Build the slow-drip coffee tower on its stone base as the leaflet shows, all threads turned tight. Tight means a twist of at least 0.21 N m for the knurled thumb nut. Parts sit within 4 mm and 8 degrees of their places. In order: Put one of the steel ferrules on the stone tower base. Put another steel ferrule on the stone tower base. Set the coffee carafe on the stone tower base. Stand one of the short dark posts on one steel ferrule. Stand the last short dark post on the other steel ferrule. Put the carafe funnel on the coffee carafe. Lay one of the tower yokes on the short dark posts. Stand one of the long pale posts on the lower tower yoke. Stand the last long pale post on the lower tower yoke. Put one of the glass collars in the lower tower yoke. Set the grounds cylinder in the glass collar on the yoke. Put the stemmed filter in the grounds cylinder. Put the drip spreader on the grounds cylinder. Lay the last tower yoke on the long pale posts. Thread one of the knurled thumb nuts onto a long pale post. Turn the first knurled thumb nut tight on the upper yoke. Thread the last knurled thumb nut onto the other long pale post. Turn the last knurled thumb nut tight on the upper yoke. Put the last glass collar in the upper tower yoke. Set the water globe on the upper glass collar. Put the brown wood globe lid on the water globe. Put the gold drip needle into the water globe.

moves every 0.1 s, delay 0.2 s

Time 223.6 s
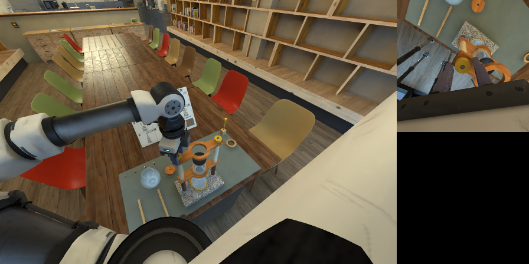C546 R484603316500600500519500598039e410548264 E468546

R500500500500500500480
R500500500
hold
hold
hold
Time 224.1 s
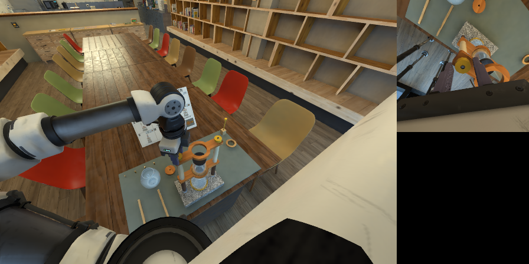C546 R485603316500600500518500598038e410547264 E468546

hold
R500500500500507500500
R500500500500520500500e497514506
R500500500500535500500
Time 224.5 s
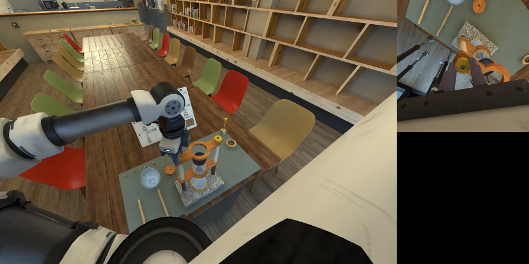C546 R485603316500600500519500598027e410547264 E468546

R500500500500547500500
R500500501500553500490
R500500501500554500500e497521510
R500500500500555500500e499511506
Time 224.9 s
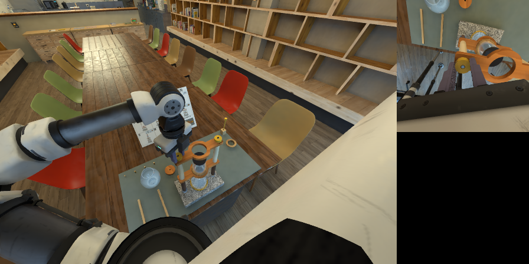C546 R484603316500600500566500575027e409554267 E468546

R500500500500555500500e499505502
R500500500500555500500e500502501
R500500500500555500500e500495497
R500500500500555500500e500500500
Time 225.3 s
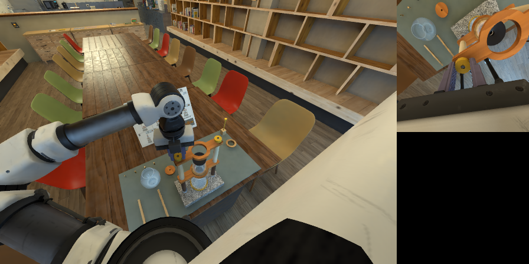C546 R484603316500600500600500508027e408560270 E468546

R500500500500555500500e500500500
R500500501500555500500e500505503
R500500500500555500500e500500500
R500500501500555500500e500502501
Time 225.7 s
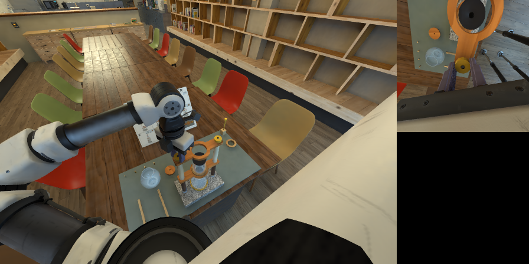C546 R485603316500600500577500436027e408560269 E468546

R500500500500555500500e501495498
R500500500500555500500e500502501
R500500500500555500500e500500500
R500500501500555500500e500498499
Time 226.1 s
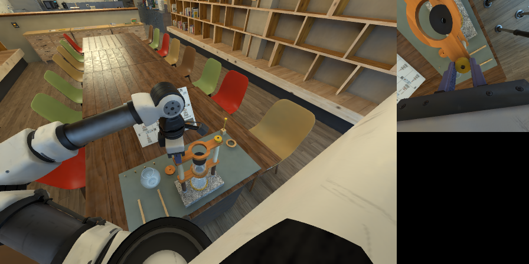C546 R485603316500600500510500400027e408560270 E468546

R500500501500555500500e501496499
R500500501500555500500e500501501
R500500500500556500500e500502501
R500500500500556500500e500502501
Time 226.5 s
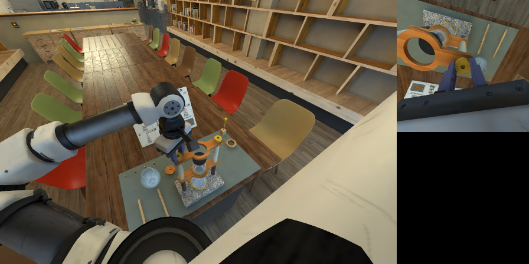C546 R484603316500600500437500422027e408560269 E468546

R500500501500555500500e500501501
R500500501500555500500e501496499
R500500501500555500500e500501501
R500500501500555500500
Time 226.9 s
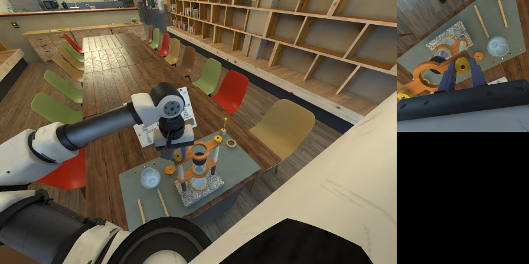C546 R484603316500600500401500489027e408561270 E468546

R501500501500555500500
R501500501500550500500
R501500501500540500500
R501500501500526500500
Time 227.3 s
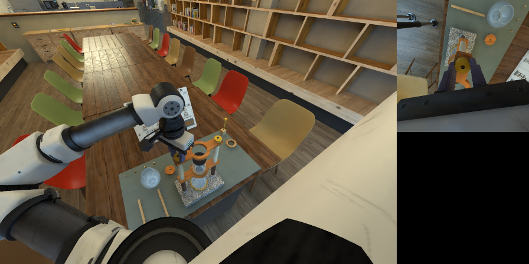C546 R485603316500600500421500562027e408566272 E468546

R501500501500513500500
hold
hold
R501500501500499500512
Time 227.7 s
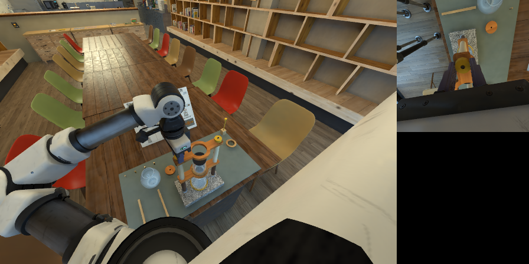C546 R484603316500600500445500583027e408571275 E468546

hold
hold
hold
hold
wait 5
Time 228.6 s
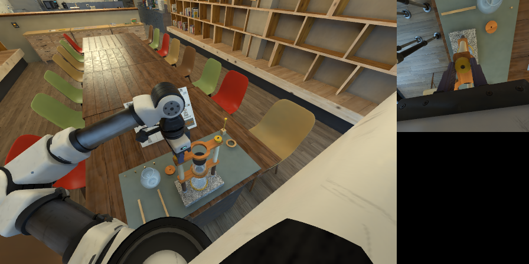C546 R485603316500600500445500583037e408572275 E468546

R499500499500497500500
R500500499500486500500e499491495
R500500500500473500500
R500500500500459500500
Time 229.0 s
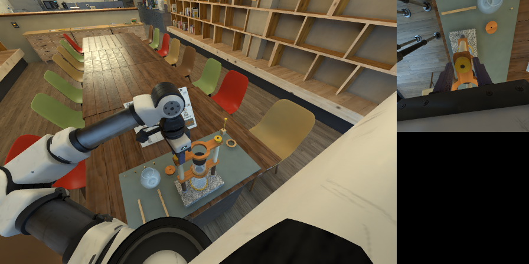C546 R485603316500600500442500581039e408571275 E468546

R499500500500450500500
R500500500500446500500e501472487
R500500500500445500500
R500500500500445500500
